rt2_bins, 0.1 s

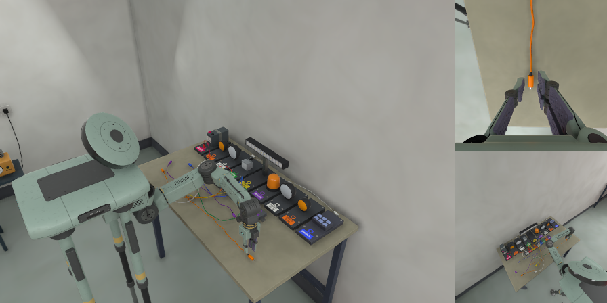R 541 -414 61, 0 0 -100, 100 2 0, 24. Base. Camera -169 -1246 1301, 49 68 -55, 81 -59 -1

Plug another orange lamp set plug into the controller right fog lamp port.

0 128 128 126 128 128 128 203 128 128 128
